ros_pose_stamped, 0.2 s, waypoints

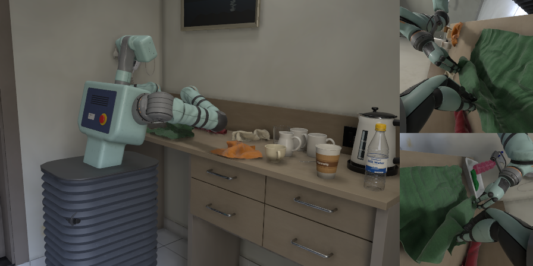R 553 88 913, 45 -4 -89, 11 99 1, 0, tips 16 36 106, 17 47 106, 6 43 108. L 559 221 913, 45 4 -89, -9 100 0, 0, tips 13 -35 106, 23 -41 105, 2 -41 107. Base. Camera -797 -1386 1259, 68 70 -20, 72 -70 2
right_pose: {position: {x: 0.5533, y: 0.0881, z: 0.9125}, orientation: {x: 0.055, y: 0.971, z: -0.010, w: 0.231}}
right_gripper: {position: 0.0000}
right_thumb: {thumb_x: 0.0160, thumb_y: 0.0361, thumb_z: 0.1056}
right_index: {index_x: 0.0170, index_y: 0.0472, index_z: 0.1063}
right_middle: {middle_x: 0.0060, middle_y: 0.0434, middle_z: 0.1079}
left_pose: {position: {x: 0.5592, y: 0.2206, z: 0.9126}, orientation: {x: -0.045, y: 0.971, z: 0.010, w: 0.234}}
left_gripper: {position: 0.0000}
left_thumb: {thumb_x: 0.0126, thumb_y: -0.0349, thumb_z: 0.1058}
left_index: {index_x: 0.0225, index_y: -0.0406, index_z: 0.1051}
left_middle: {middle_x: 0.0024, middle_y: -0.0408, middle_z: 0.1067}
base: {forward: 0.0000, left: 0.0000, turn_left: 0.000}

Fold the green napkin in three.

right_pose: {position: {x: 0.5396, y: 0.0876, z: 0.9040}, orientation: {x: 0.054, y: 0.969, z: -0.013, w: 0.239}}
right_thumb: {thumb_x: 0.0143, thumb_y: 0.0571, thumb_z: 0.0978}
right_index: {index_x: 0.0165, index_y: 0.0336, index_z: 0.1008}
right_middle: {middle_x: 0.0044, middle_y: 0.0325, middle_z: 0.1022}
left_pose: {position: {x: 0.5463, y: 0.2224, z: 0.9030}, orientation: {x: -0.044, y: 0.969, z: 0.014, w: 0.241}}
left_thumb: {thumb_x: 0.0147, thumb_y: -0.0558, thumb_z: 0.0978}
left_index: {index_x: 0.0159, index_y: -0.0298, index_z: 0.1003}
left_middle: {middle_x: 0.0039, middle_y: -0.0329, middle_z: 0.1027}
base: {forward: -0.0002, left: 0.0002, turn_left: 0.000}
